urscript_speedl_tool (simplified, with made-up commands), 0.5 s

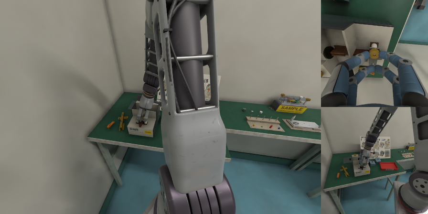R -104 462 528, -29 96 2, -5 0 -100, 18, tips 19 -17 146, 18 17 146, -18 6 142, -18 -6 142. Base. Head -50 37. Camera 1388, 0 60 80, 100 0 0

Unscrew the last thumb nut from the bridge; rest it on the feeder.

speedl(in_tool([0.006, 0.018, -0.001, -0.36, 0.00, -1.20]), a=5)
rq_move(250)
set_thumb([0.000, 0.016, -0.007])
set_index([0.000, -0.022, -0.012])
set_middle([0.000, -0.018, -0.008])
set_ring([0.000, 0.019, -0.008])
set_base([0.000, 0.000, 0.000])
set_head([0.00, 0.00])
